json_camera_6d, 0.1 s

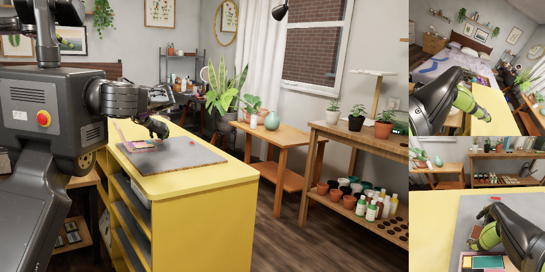R -232 2 1640, -11 62 78, 99 0 14, 38, tips 15 10 125, 15 84 125, 6 43 75, -10 40 66, -21 39 60. L -597 -395 1365, 53 26 81, 74 33 -59, 96, tips 15 12 123, 21 -106 124, 4 -106 125, -13 -107 122, -28 -104 102. Base. Camera 511, 4 -96 -28
{"right": {"position": [-0.232, 0.002, 1.640], "rotation": [-0.086, -0.783, 0.616, 0.990, 0.002, 0.141], "gripper": 0.038, "thumb": [0.015, 0.010, 0.125], "index": [0.015, 0.084, 0.125], "middle": [0.006, 0.043, 0.075], "ring": [-0.010, 0.040, 0.066], "little": [-0.021, 0.039, 0.060]}, "left": {"position": [-0.597, -0.395, 1.365], "rotation": [0.419, -0.908, 0.017, 0.739, 0.330, -0.588], "gripper": 0.096, "thumb": [0.015, 0.012, 0.123], "index": [0.021, -0.106, 0.124], "middle": [0.004, -0.106, 0.125], "ring": [-0.013, -0.107, 0.122], "little": [-0.028, -0.104, 0.102]}, "base": [0.000, 0.000, 0.000]}

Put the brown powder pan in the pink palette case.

{"right": {"position": [-0.233, 0.006, 1.639], "rotation": [-0.080, -0.782, 0.617, 0.991, 0.004, 0.134], "gripper": 0.039, "thumb": [0.015, 0.010, 0.125], "index": [0.015, 0.084, 0.125], "middle": [0.006, 0.043, 0.075], "ring": [-0.010, 0.040, 0.066], "little": [-0.021, 0.039, 0.060]}, "left": {"position": [-0.597, -0.395, 1.365], "rotation": [0.419, -0.908, 0.016, 0.739, 0.331, -0.587], "gripper": 0.096, "thumb": [0.015, 0.012, 0.123], "index": [0.021, -0.106, 0.124], "middle": [0.004, -0.106, 0.125], "ring": [-0.013, -0.107, 0.122], "little": [-0.028, -0.104, 0.102]}, "base": [0.000, 0.000, 0.000]}
